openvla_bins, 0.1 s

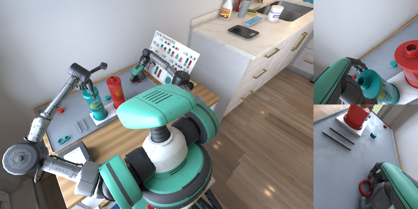R -136 -172 1193, 2 66 75, -86 40 -32, 30, tips 16 16 107, 16 78 107, 7 43 74, -10 41 66, -22 39 59. L -343 -67 821, 2 64 77, 61 60 -52, 71, tips 15 -4 124, 24 -89 125, 6 -90 125, -10 -40 61, -21 -40 56. Base. Camera 786, -2 -66 -75

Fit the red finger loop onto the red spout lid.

128 128 128 128 128 128 82 128 128 128 129 128 129 128 128 128 128 128 128 128 128 128 128 129 129 128 128 128 148 128 128 128 128 128 128 128 128 128 128 128 127 128 128 127 128 128 128
